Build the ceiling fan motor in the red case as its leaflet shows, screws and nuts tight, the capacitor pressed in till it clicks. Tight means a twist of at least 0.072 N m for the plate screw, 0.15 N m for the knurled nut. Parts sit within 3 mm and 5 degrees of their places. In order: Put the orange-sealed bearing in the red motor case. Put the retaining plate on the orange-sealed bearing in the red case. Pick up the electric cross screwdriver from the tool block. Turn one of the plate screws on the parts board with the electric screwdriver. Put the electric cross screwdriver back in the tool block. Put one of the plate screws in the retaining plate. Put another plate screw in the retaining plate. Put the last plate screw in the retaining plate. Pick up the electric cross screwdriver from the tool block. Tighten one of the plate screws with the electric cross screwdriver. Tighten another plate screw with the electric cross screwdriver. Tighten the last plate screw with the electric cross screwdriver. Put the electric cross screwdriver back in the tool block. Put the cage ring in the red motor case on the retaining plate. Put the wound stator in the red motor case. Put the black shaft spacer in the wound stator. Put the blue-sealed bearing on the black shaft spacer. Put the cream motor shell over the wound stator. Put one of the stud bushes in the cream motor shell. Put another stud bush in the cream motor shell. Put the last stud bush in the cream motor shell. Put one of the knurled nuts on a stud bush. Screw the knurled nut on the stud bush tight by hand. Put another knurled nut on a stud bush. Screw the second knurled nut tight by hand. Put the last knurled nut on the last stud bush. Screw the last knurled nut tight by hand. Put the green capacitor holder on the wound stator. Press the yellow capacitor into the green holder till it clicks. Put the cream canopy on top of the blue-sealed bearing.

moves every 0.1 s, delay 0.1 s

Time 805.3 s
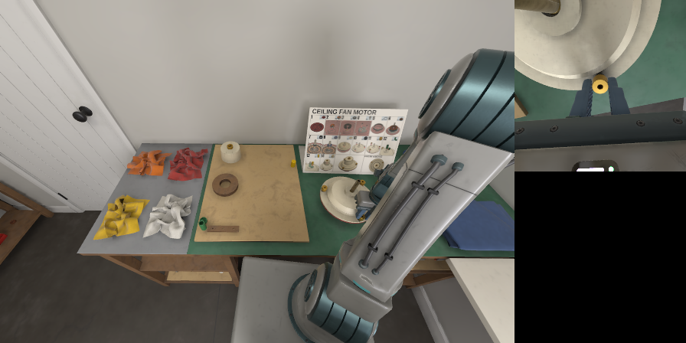C550 R593659332501600501598499481020e559527297

R500500500
hold
hold
hold
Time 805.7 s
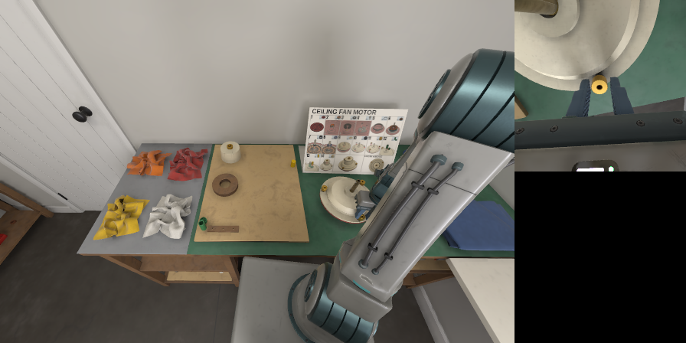C550 R593659332501600501598499480026e559527297

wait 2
R500496500
R500490501
R499479501
R495472501
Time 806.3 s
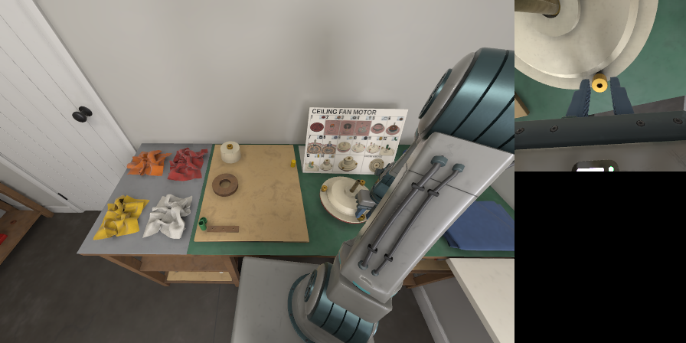C550 R593657332501600501598499480026e558526296

R481475502
R466484503
R457493506
R455497508
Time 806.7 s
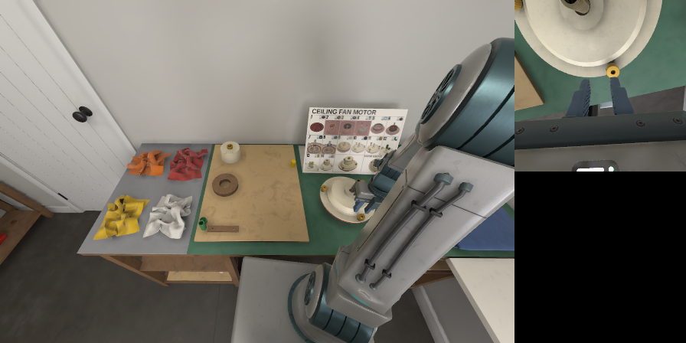C550 R585648333501600502598499480026e550522287

R455499509
R454499509500499501504
R452500508500498501500
R451501506500497500500
